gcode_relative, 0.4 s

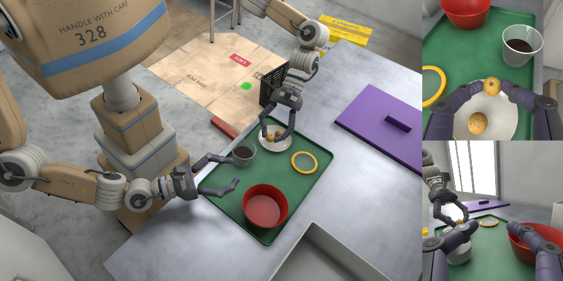R 524 -23 103, 55 83 7, 83 -55 -9, 38, tips 0 -28 146, 0 27 146. L 521 175 52, 16 -73 -66, -96 -28 8, 20, tips 0 17 145, 0 -19 146. Base. Camera 713 -317 734, -38 43 -82, 75 67 1

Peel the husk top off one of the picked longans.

T1 G91 G1 X-3.9 Y10.5 Z-2.7
T2 G91 G1 X13.4 Y-59.3 Z28.5 A-9.3 B16.0 C13.2 S5.6
